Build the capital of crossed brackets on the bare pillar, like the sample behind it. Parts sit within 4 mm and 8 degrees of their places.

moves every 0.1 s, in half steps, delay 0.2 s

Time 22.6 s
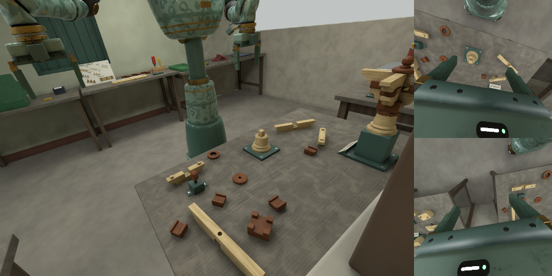C529 R388526385500600501581500558110e392465457 L537539465499600500581500558110e535483538

hold
Le520498501
Le555494499
L500500500e575490494
Le580482490
L500498502500500502500e581474484
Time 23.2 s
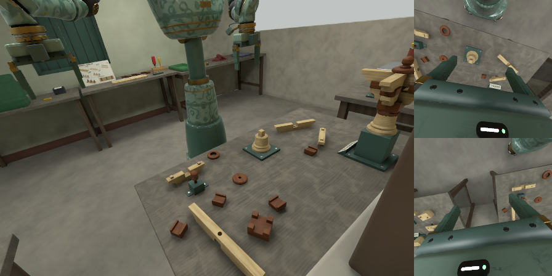C529 R388526385500600501581500558110e392465457 L537539465500600500581500558110e541482538

R500498502 Le577468480
L498500502e572464473
Le567458468
Le561452466
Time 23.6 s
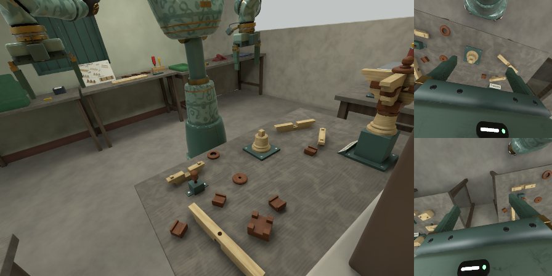C529 R388526385500600501581500558110e392465457 L537539465500600500581500558110e557477535

Le553448463
L500500502502500502500e548446460
Le540442457
Le532440454
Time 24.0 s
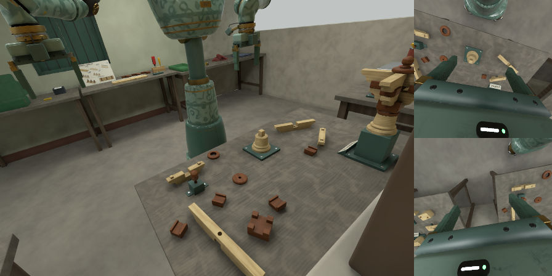C529 R388526385500600501581500558110e392465457 L537539465500600500581500558110e571467528

Le524438453
L498498502e516438452
L500498502e509454465
Le504480486
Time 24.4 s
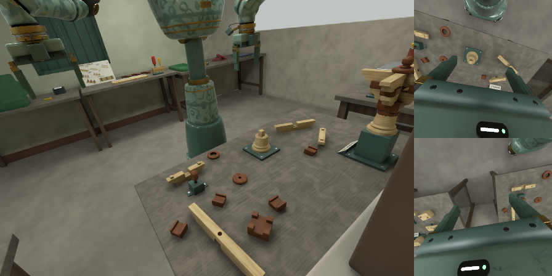C529 R388526385500600501581500558110e392465457 L538539465500600500581500558110e578455518

hold
hold
hold
R502500498
R507498495498498500500
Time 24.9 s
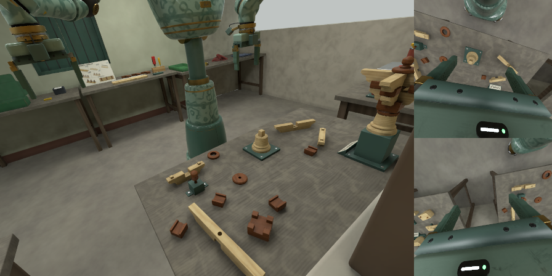C529 R388526385500600501581500558110e392465457 L538539465500600500581500558110e579449514

R518496488498496498500e501494492
R533492480496492497500e500490484
R546490472495490495500e503488480
R557488467495486495500e503488476
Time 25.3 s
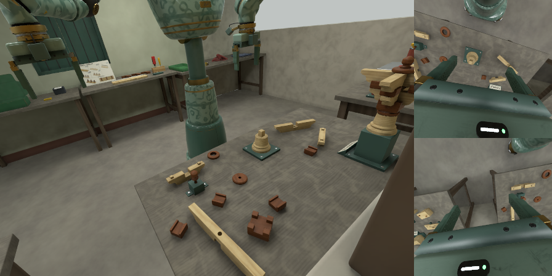C529 R390526384501600500580499560110e392465456 L537539465500600500581500558110e579449514

R565486464495484495500e502484470
R573484463493484493500e502480468
R577482466493482491500e502474466
R579484470495480493500e505472464
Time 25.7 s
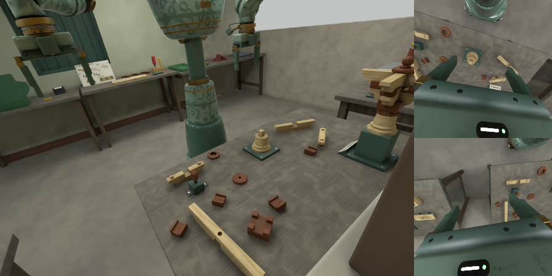C529 R402524377504600496574500567110e393462451 L537539465500600500581500558110e579449514

R576486476495482493500e501468464
R569488483497484494500e497464465
R560492492499484494500e496462467
R547496498501486496500e496460469
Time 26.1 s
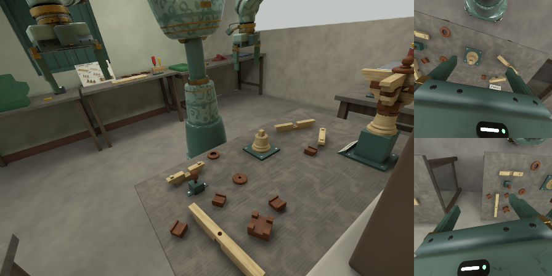C529 R419520370509599493564500577110e394456443 L538539465500600500581500558110e579449514

R532500504500490498500e491456473
R515504508502494498500e489454476
R498508514504498501500e487454478
R480510517506502503500e484454484
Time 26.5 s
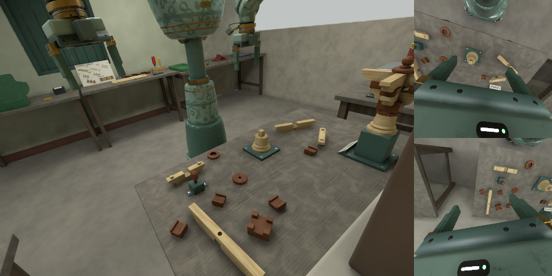C529 R429520369512599494557499582110e393447436 L538539465500600500581500558110e579449514

R465512520506506503500e483454488
R451512522506510503500e481454493
R438512524505514505500e480460497
R432512525505516507500e480464501
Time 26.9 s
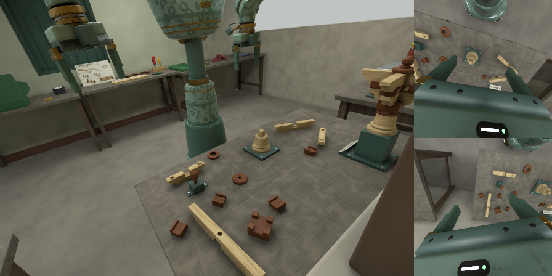C529 R426522372510599497558497582110e390437432 L538539465500600500581500558110e579449514

R428510525505518507500e482466502
R428508527505518505500e481468504
R428506527503518504500e481472506
R432506525501518504500e480476512
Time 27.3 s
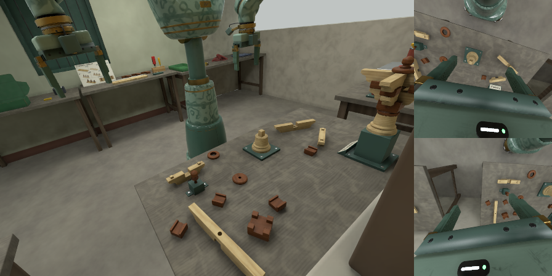C529 R411524377505600499567497574110e385429432 L537539465500600500581500558110e579449514

R438504524501516504500e485478508
R447502523501514504500
R455502518501512504500
R466502516501508504500
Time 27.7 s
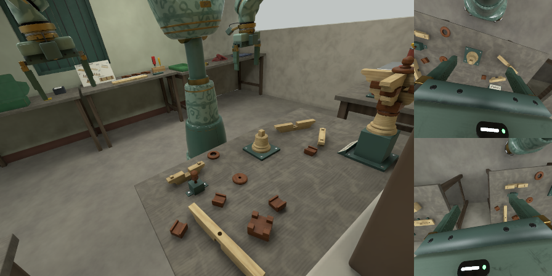C529 R396526382502600500577498564110e381423434 L537539465500600500581500558110e579449514

R481500510502506502500
R491498505
hold
hold
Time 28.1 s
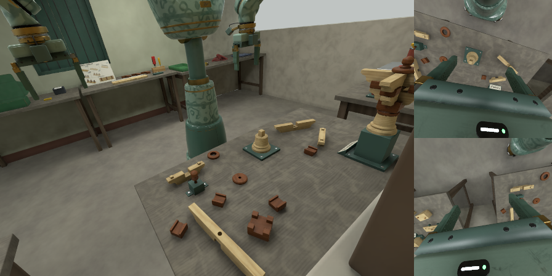C529 R389526385500600501581499558110e379421436 L537539465500600500581500558110e579449514

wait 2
R500500500
B503498503
B509496508
B516493514
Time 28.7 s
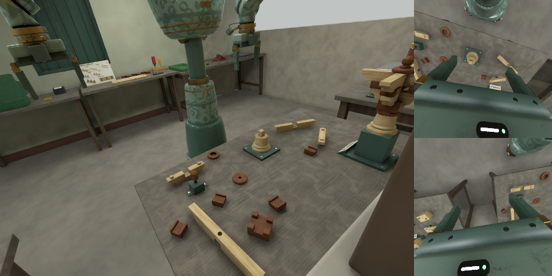C529 R388526385500600501581499558110e379421436 L537539465500600500581500558110e579449514

B521491518
B524490521
B525490522
B524490521
